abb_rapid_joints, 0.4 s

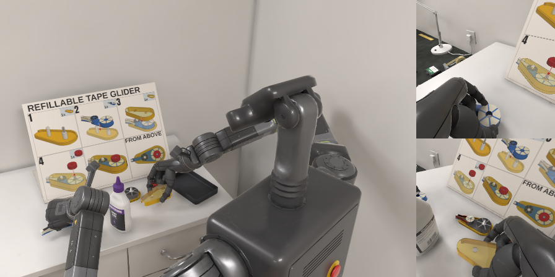R joints 95 51 -108 115 -132 44 -84, 492 -114 49, 2 44 -90, 100 -4 0, 27, tips 15 18 124, 15 74 125, 6 45 63, -10 43 56, -22 42 51. L joints 42 22 -37 102 10 -84 89, 586 120 42, 35 -43 -83, -78 -63 0, 21, tips 16 -22 124, 15 -72 125, 6 -45 63, -10 -43 56, -22 -42 51. Torso joints 310. Camera -331 612 894, 56 -65 -51, -73 -68 5
T_ROB_R: MoveAbsJ [95.2,50.6,-108.2,115.3,-132.1,43.6,-83.8], vmax, fine, tool0;
T_ROB_R: g_MoveTo 26.9;
T_ROB_R: Set_thumb [15.1,17.9,124.3];
T_ROB_R: Set_index [15.0,74.2,125.3];
T_ROB_R: Set_middle [6.2,45.4,62.6];
T_ROB_R: Set_ring [-10.0,43.2,55.6];
T_ROB_R: Set_little [-21.8,41.6,50.9];
T_ROB_L: MoveAbsJ [41.5,21.7,-37.0,102.4,10.3,-83.9,89.1], vmax, fine, tool0;
T_ROB_L: g_MoveTo 21.4;
T_ROB_L: Set_thumb [15.5,-21.9,124.1];
T_ROB_L: Set_index [15.1,-71.7,125.2];
T_ROB_L: Set_middle [6.4,-44.7,62.9];
T_ROB_L: Set_ring [-10.0,-43.3,55.8];
T_ROB_L: Set_little [-21.9,-42.2,50.8];
Set_torso [310.2];

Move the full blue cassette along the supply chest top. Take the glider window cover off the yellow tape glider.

T_ROB_R: g_MoveTo 11.8;
T_ROB_R: Set_thumb [16.2,37.0,121.1];
T_ROB_R: Set_index [17.1,55.0,121.2];
T_ROB_R: Set_middle [6.2,45.4,62.5];
T_ROB_R: Set_ring [-10.1,43.5,55.4];
T_ROB_R: Set_little [-21.4,41.6,50.9];
T_ROB_L: MoveAbsJ [41.5,21.7,-37.0,102.2,10.4,-83.8,88.9], vmax, fine, tool0;
T_ROB_L: g_MoveTo 5.8;
T_ROB_L: Set_thumb [16.4,-40.4,119.3];
T_ROB_L: Set_index [17.4,-53.0,120.3];
T_ROB_L: Set_middle [6.5,-44.8,62.9];
T_ROB_L: Set_ring [-10.1,-43.5,55.6];
T_ROB_L: Set_little [-21.6,-42.2,50.8];
